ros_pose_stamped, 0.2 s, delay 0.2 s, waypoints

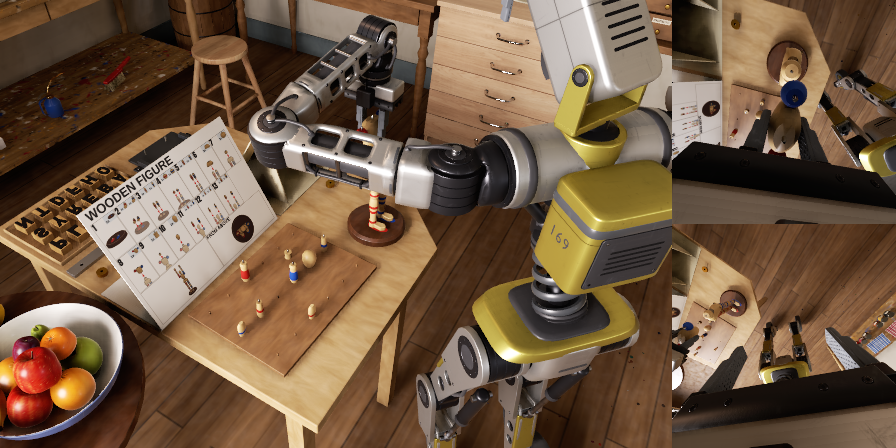R 392 -94 545, 0 0 -100, 0 -100 0, 110. L 385 235 329, 0 0 -100, -74 -68 0, 37. Base. Camera -551 577 983, 70 -20 -68, -27 -96 0
right_pose: {position: {x: 0.3925, y: -0.0940, z: 0.5453}, orientation: {x: -1.000, y: 0.001, z: 0.000, w: 0.000}}
right_gripper: {position: 0.1100}
left_pose: {position: {x: 0.3848, y: 0.2352, z: 0.3293}, orientation: {x: -0.916, y: 0.402, z: -0.002, w: 0.000}}
left_gripper: {position: 0.0365}
base: {forward: 0.0000, left: 0.0000, turn_left: 0.000}

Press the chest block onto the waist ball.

right_pose: {position: {x: 0.3924, y: -0.0939, z: 0.5457}, orientation: {x: -1.000, y: 0.001, z: 0.000, w: 0.000}}
left_pose: {position: {x: 0.4115, y: 0.2060, z: 0.3198}, orientation: {x: -0.916, y: 0.401, z: -0.001, w: 0.000}}
left_gripper: {position: 0.0003}
base: {forward: -0.0002, left: 0.0000, turn_left: 0.000}
